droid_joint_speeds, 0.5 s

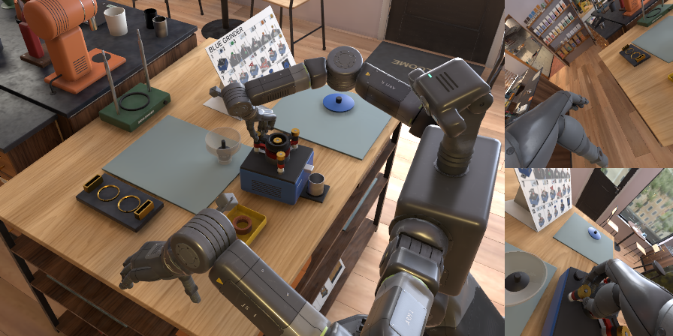R joints 106 15 -114 62 91 -110 144, 557 -209 183, 0 0 -100, -24 -97 0, 12, tips 9 33 123, 24 64 125, 6 57 123, -10 43 56, -22 42 51. L joints 11 109 19 94 106 -78 10, 397 487 409, 0 0 -100, -100 0 0, 96, tips 15 12 123, 21 -106 124, 4 -106 125, -13 -107 122, -28 -104 102. Torso joints 299. Base. Camera 27 858 1142, 34 -65 -68, -90 -44 -2

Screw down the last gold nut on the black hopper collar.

[0.14, -0.01, -0.10, 0.04, 0.09, 0.03, -0.08, 0.75, -0.003, -0.021, 0.003, 0.000, 0.015, 0.002, 0.002, 0.016, 0.002, 0.000, 0.001, 0.002, -0.001, -0.001, 0.004, 0.01, 0.01, 0.01, -0.01, 0.01, -0.01, 0.00, 0.00, 0.000, 0.000, 0.000, 0.000, 0.000, 0.000, 0.000, 0.000, 0.000, 0.000, 0.000, 0.000, 0.000, 0.000, 0.000, -0.006, 0.000, 0.000, 0.000]
